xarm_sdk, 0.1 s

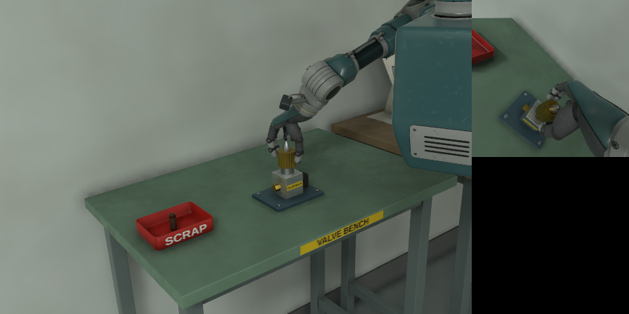R 465 -224 117, -2 -1 -100, 96 -27 -1, 54, tips 15 12 124, 24 81 125, 6 81 125, -10 40 65, -21 39 59. Base. Camera -107 854 604, 52 -77 -37, -84 -54 -6
arm.set_servo_cartesian([465.0, -224.5, 116.6, -179.2, 0.6, 74.5])
arm.set_gripper_position(477)
arm.move_thumb(15.1, 12.2, 124.0)
arm.move_index(23.9, 80.9, 125.3)
arm.move_middle(5.9, 81.2, 125.0)
arm.move_ring(-9.9, 40.1, 65.4)
arm.move_little(-21.2, 38.9, 58.9)
base.move(0.0, 0.0, 0.0)

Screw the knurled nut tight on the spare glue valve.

arm.set_servo_cartesian([463.2, -225.1, 117.1, -179.4, 0.0, 98.6])
arm.set_gripper_position(479)
arm.move_thumb(15.5, 12.0, 123.8)
arm.move_index(23.9, 81.1, 125.3)
arm.move_middle(5.9, 81.3, 125.0)
arm.move_ring(-10.3, 40.1, 65.4)
arm.move_little(-21.4, 39.0, 59.8)
